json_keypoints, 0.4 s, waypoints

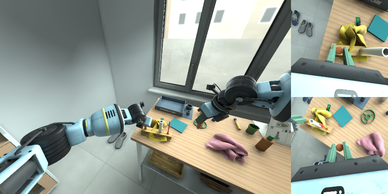R 529 -261 238, 36 12 -92, 33 -95 0, 22. L 648 -1 83, 48 -22 -85, -40 -92 1, 22. Base. Camera 190 0 567, 86 0 -52, 0 -100 0
{"right": {"points": [485.7, -275.8, 348.9, 522.1, -241.3, 237.9, 535.8, -281.2, 238.0]}, "left": {"points": [590.0, 25.8, 184.5, 639.2, -20.0, 82.8, 656.0, 18.8, 82.2]}, "base": [0.0, 0.0, 0.000]}

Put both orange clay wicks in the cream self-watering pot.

{"right": {"points": [485.6, -275.8, 349.0, 525.6, -251.8, 238.0, 532.1, -270.7, 238.0]}, "left": {"points": [571.2, 32.8, 262.3, 624.9, -2.5, 160.4, 633.0, 16.3, 160.2]}}
